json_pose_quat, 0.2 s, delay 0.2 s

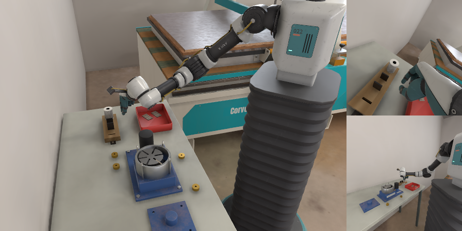R 309 -660 100, 6 -21 -98, -62 -78 13, 0, tips 15 37 122, 16 58 124, 6 44 70, -10 40 63, -21 39 57. Base. Camera 1114 103 754, -72 -44 -53, -52 86 -1
{"arm": {"position": [0.309, -0.660, 0.100], "rotation": [0.090, 0.941, -0.321, 0.065], "gripper": 0.000, "thumb": [0.015, 0.037, 0.122], "index": [0.016, 0.058, 0.124], "middle": [0.006, 0.044, 0.070], "ring": [-0.010, 0.040, 0.063], "little": [-0.021, 0.039, 0.057]}, "base": [0.000, 0.000, 0.000]}

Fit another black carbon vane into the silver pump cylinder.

{"arm": {"position": [0.361, -0.682, 0.094], "rotation": [0.044, 0.924, -0.364, 0.111], "gripper": 0.001, "thumb": [0.015, 0.034, 0.124], "index": [0.016, 0.060, 0.125], "middle": [0.007, 0.043, 0.074], "ring": [-0.010, 0.040, 0.065], "little": [-0.021, 0.039, 0.060]}}
